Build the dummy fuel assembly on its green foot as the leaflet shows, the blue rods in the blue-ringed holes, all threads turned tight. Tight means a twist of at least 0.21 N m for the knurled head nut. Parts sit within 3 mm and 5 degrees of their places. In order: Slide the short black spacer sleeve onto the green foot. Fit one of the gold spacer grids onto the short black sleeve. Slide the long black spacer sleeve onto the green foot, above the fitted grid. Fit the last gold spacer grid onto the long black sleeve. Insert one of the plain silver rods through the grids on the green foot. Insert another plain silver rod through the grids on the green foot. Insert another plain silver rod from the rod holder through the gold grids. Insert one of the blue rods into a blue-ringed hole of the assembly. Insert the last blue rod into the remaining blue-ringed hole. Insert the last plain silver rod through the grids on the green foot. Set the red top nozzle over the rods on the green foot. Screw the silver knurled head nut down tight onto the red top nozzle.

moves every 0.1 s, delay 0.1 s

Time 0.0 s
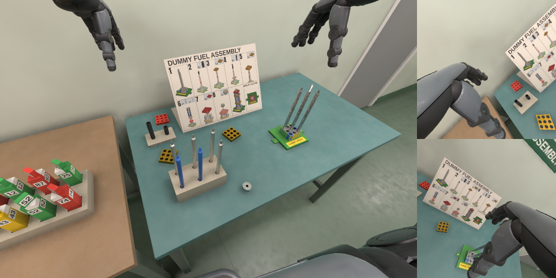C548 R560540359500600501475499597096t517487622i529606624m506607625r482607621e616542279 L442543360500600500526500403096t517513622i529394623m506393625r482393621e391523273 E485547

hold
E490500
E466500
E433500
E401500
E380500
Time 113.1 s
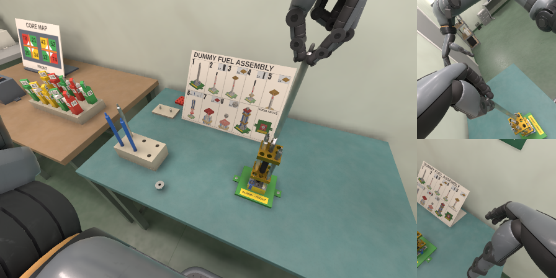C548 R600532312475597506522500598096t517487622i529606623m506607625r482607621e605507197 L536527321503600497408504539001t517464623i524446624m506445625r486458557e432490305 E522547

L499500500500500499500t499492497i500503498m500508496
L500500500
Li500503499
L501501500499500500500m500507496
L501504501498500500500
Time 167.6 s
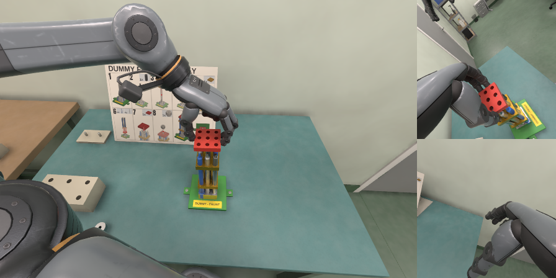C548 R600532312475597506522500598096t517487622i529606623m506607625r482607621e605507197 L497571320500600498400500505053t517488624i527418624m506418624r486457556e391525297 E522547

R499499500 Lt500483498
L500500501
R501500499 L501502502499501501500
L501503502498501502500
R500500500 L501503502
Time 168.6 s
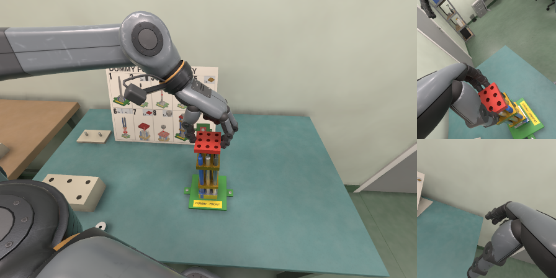C548 R600532312475597506522500598096t517487622i529606623m506607625r482607621e605507197 L497574320498600496400498506053t516487624i527418624m506418625r486457556e392526298 E522547

hold
L500503500
L500505500501498500500
L500508500
L500509500t503483498i499509500
L500510500
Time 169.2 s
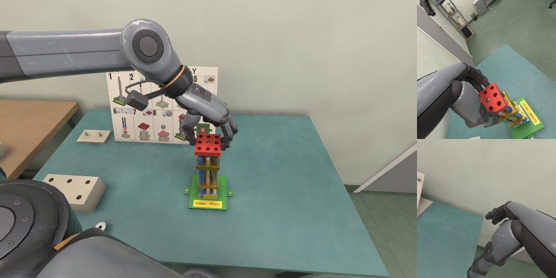C548 R600532312475597506522500598096t517487622i529606623m506607625r482607621e605507198 L497577320498600497400498504053t516487624i527418624m506418625r486457556e392527298 E522547

L500509500
L500505500
hold
hold
hold
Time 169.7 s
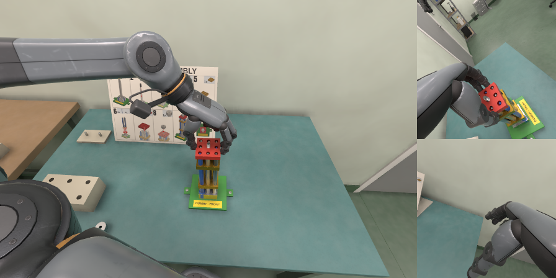C548 R600532312475597506522500598096t517487622i529606623m506607625r482607621e605507197 L497580320498600497400498505053t517488624i527418625m506418625r486457556e392527299 E522547

Lt501487498i500507499m500506499
L500500500t500496500i500502500m500502500
Lt500501500i500499500m500499500
L500498500t500501500i500499500
L500488500t500501500i500498500m500498500
L499477498500501500500t500502500i500497500m500497500
L493476485500506500500t500505500i500495500m500495500r500501502
L486483471500511500500r500501505
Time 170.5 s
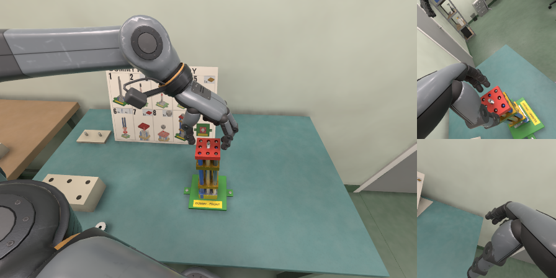C548 R600532312475597506522500598096t517487622i529606623m506607625r482607621e605507197 L497573319498600497400498506059t516491624i527415625m506415625r486457557e392526298 E522547

L477496466500515500500i500498500m500498500r500501505
L469509467500518499500r500501505
L463519474500519499500r500501505e485500455
L460524481500519500500r500501504e489503459
L459527487499519500500r500501503
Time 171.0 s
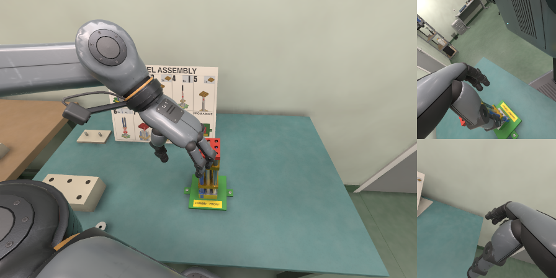C548 R600532312475597506522500598096t517487622i529606623m506607625r482607621e605507198 L480577303499600499408499539066t516495624i527412625m506412625r487459565e383525275 E522547

L457530490499519500500
L455531490500519500500
L455531491500519501500
L455532491500519501500
L455532492500519500500e501499484
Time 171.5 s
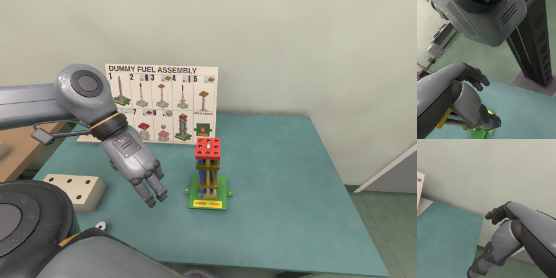C548 R600532312475597506522500598096t517487622i529606623m506607625r482607621e605507198 L457593298500600499427500568066t516495624i527412625m506412625r487460566e383523260 E522547

L454532492500519500500e501499487
L455531491500518501500e502498492
L455531491500518501500
L455531491500519501500
L456532492500519501500
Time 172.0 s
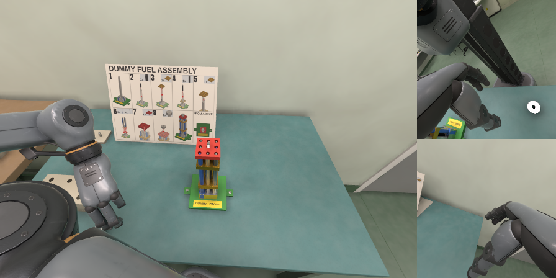C548 R600532312475597506522500598096t517487622i529606623m506607625r482607621e605507198 L433610293500600500454500589066t516495624i527412625m506412625r487460566e384522255 E522547

L460533492500517501500
L471535494500511501500e498502513
L484534497500506501500e496506519
L494521499500503500500
hold
